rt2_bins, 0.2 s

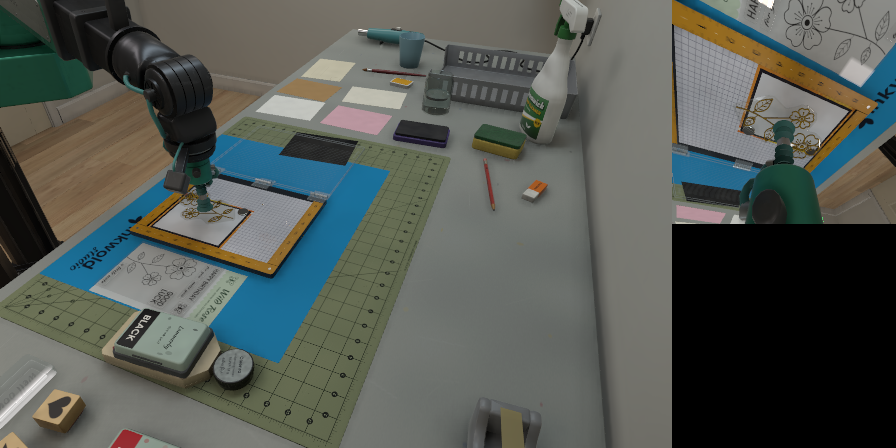R 294 -522 42, 0 0 -100, -99 12 0, 0. Camera 260 -1104 452, 31 71 -63, 92 -39 1

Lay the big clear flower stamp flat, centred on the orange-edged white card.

0 121 135 119 129 128 145 255
